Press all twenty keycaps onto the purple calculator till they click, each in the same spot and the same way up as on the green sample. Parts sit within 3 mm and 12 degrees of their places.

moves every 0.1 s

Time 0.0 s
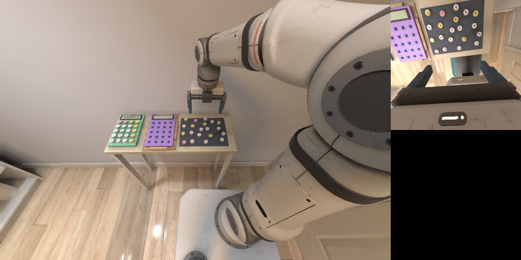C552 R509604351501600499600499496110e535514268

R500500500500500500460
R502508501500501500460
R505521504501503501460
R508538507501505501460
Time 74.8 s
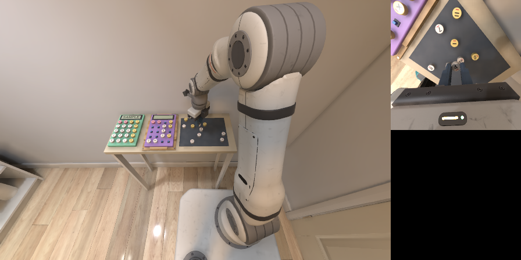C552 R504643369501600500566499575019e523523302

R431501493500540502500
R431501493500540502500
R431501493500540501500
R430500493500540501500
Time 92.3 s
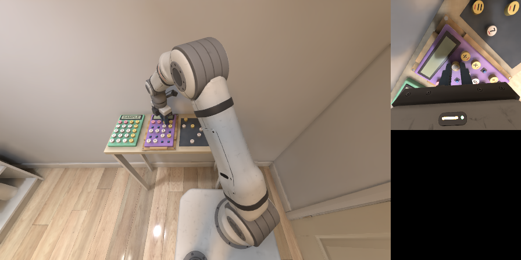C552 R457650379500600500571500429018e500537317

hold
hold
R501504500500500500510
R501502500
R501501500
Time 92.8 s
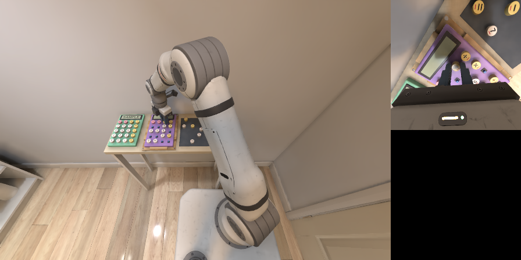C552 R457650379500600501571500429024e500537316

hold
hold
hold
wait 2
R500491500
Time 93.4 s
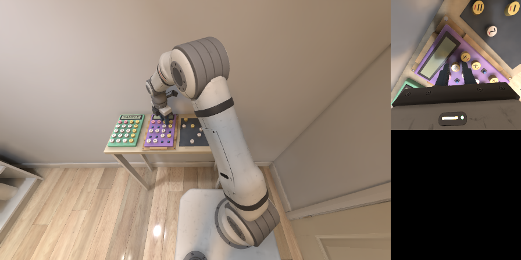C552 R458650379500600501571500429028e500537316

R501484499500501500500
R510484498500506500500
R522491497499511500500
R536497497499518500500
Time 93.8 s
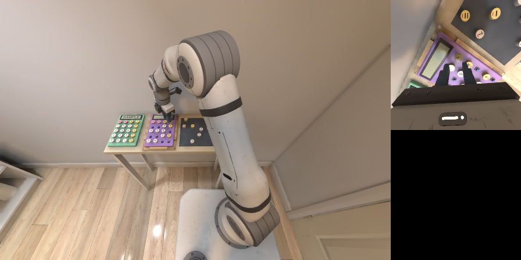C552 R464644378500600500562500422028e504534313

R544502496500523500500
R544509495500524500500
R538515496500520500500
R527516498500514500500
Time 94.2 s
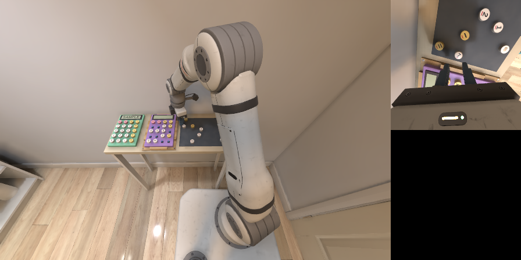C552 R481649376500600500535500406028e512530312

R517513498500509499500
R508507499
R502503499
R500500500500500500500
hold
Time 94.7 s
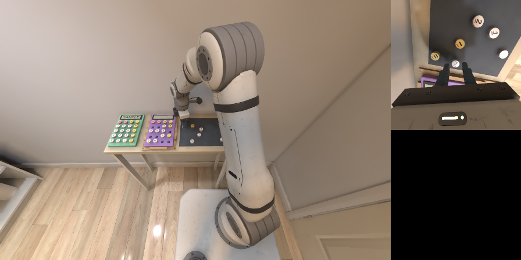C552 R484651376500600500530500405028e513530313

R500501500
R500506501
R500511501
R500511501
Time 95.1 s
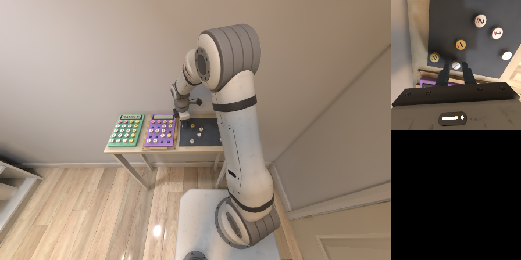C552 R484654376500600500530500405028e512532314

R500507500
hold
hold
R500500500500500500481
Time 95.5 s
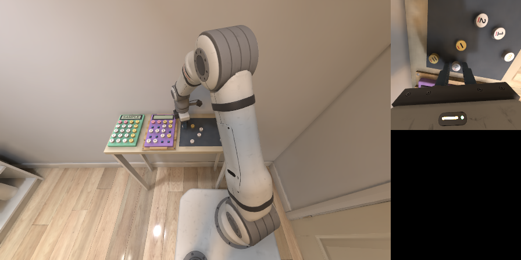C552 R484656376500600500530500405028e512532315

hold
hold
hold
hold
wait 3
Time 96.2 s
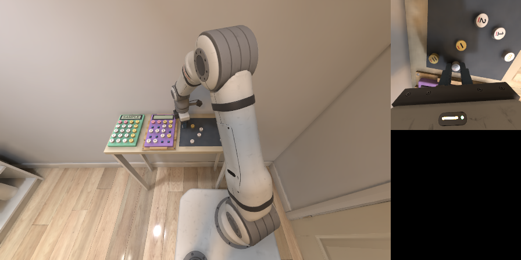C552 R484656376500600500530500405019e512532316

R500491499
R499483499500499500500
R493476499500491500500
R485476498500481500500
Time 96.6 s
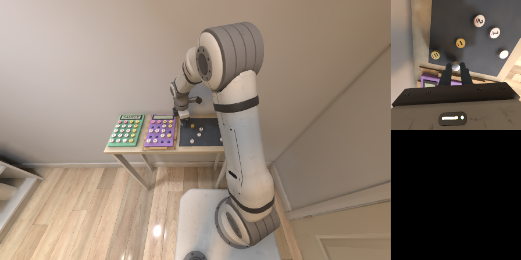C552 R482650376500600500535500406019e513530313

R475479496500468500500
R467484495500459500500
R463491495500454500500
R462497495500453500500
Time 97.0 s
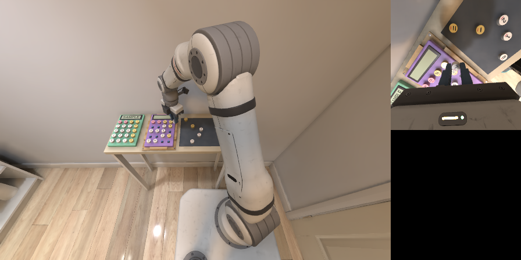C552 R470643374500600500578500438019e508530310

R462500495500452500500
R462500495500452500500
R462500495500452500500
R463500495500453500500
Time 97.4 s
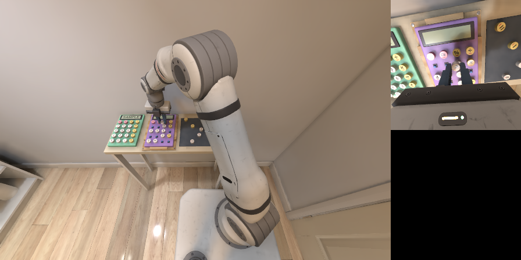C552 R454643373501600500600499503019e501533310

R466502496500458500500
R472503496500465500500
R481505498500476501500
R489505499500485501500
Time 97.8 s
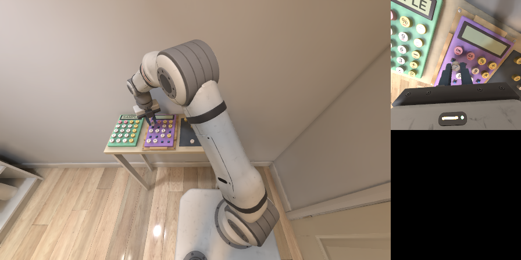C552 R442644371500600500586500552019e494537311

R495504499500493500500
hold
R500500500
hold
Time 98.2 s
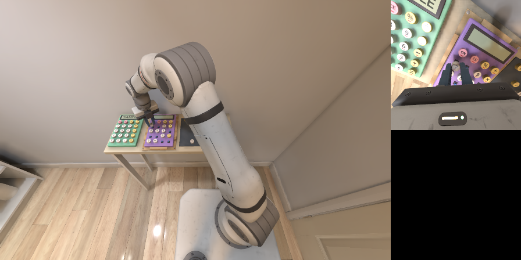C552 R441645371500600500582500557019e493538312

hold
hold
R500504500
R501508500
R501510500
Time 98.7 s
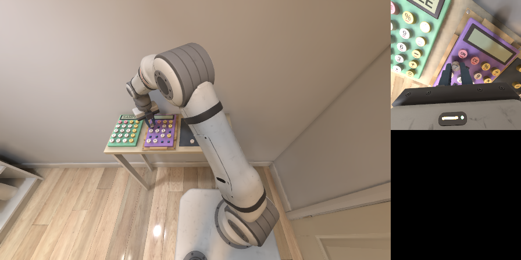C552 R441647371500600500582500557019e493538312

R500509500
R500510499
R500510500
R500508500
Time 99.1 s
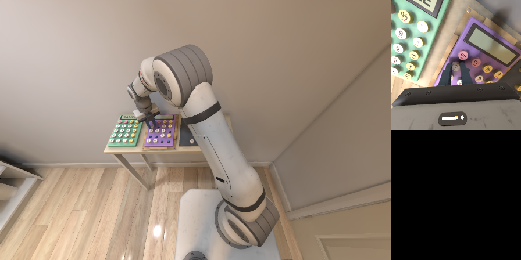C552 R441650372500600500582500557019e492540314

hold
hold
R500504500500500500510
R500501500
hold
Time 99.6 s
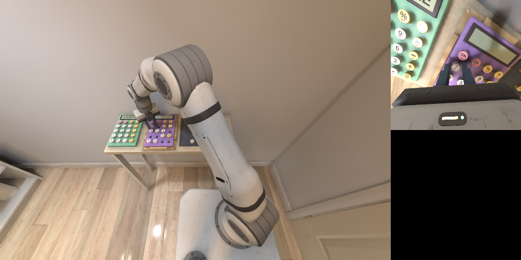C552 R441650371500600500582500557029e492539313

hold
hold
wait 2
R500491500
R502483500
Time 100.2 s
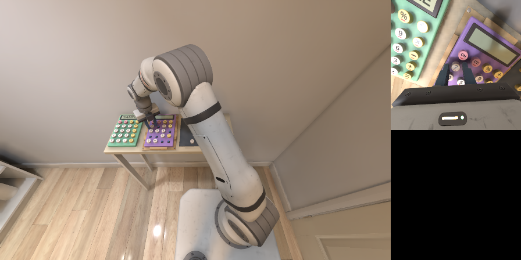C552 R441649371500600500582500557029e492539313

R513483505500504500500
R526490510500510500500
R542496518500516500500
R554498523500520500500
